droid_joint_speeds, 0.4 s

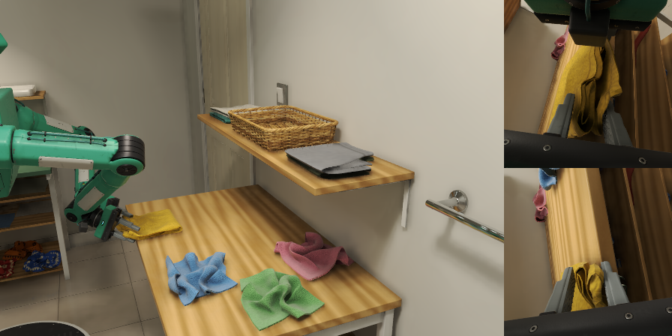R joints 82 4 -138 116 32 -115 56, 472 -116 23, 80 -44 -40, -45 -1 -89, 34. L joints 58 40 -115 117 -52 -45 35, 464 13 20, 66 -72 -23, -34 0 -94, 34. Torso joints 605. Base. Camera 374 -1534 679, 34 89 -30, 93 -36 -2

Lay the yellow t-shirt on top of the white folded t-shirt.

[-0.04, -0.01, -0.02, -0.02, -0.02, -0.03, 0.02, 0.84, 0.03, -0.01, -0.03, 0.00, 0.07, 0.03, 0.06, 0.83, -0.001, 0.000, 0.000, 0.000]
